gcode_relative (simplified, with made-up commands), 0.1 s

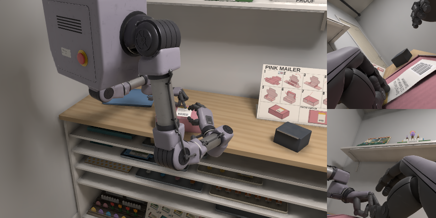R 425 -74 999, 31 90 -30, 42 15 90, 26, tips 15 26 124, 22 67 125, 5 68 125, -13 67 122, -32 68 109. L 558 58 945, 28 -60 -75, -32 68 -66, 0, tips 21 -44 80, 20 -46 124, 5 -44 74, -11 -40 66, -27 -38 59. Base. Camera -530 -751 1593, 67 59 -44, 66 -75 1

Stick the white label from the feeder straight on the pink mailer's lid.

T1 G91 G1 X0.0 Y0.0 Z0.0 A0.0 B0.0 C0.0 S26.7
T2 G91 G1 X-13.5 Y-8.0 Z-0.3 A-0.1 B0.0 C0.5 S0.0
